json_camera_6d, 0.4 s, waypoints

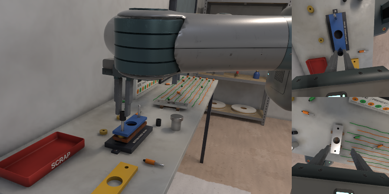R 155 -88 1165, -5 95 29, 28 -27 92, 84. L -74 47 740, -6 95 30, 93 16 -34, 21. Base. Camera 1194, 6 -95 -29
{"right": {"position": [0.155, -0.088, 1.165], "rotation": [-0.959, -0.130, 0.252, 0.278, -0.270, 0.922], "gripper": 0.084}, "left": {"position": [-0.074, 0.047, 0.740], "rotation": [0.371, -0.255, 0.893, 0.927, 0.160, -0.339], "gripper": 0.021}, "base": [0.000, 0.000, 0.000]}

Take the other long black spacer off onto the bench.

{"right": {"position": [0.155, -0.088, 1.166], "rotation": [-0.959, -0.130, 0.252, 0.278, -0.270, 0.922], "gripper": 0.084}, "left": {"position": [-0.089, 0.021, 0.687], "rotation": [0.371, -0.254, 0.893, 0.927, 0.159, -0.340], "gripper": 0.000}, "base": [0.000, 0.000, 0.000]}
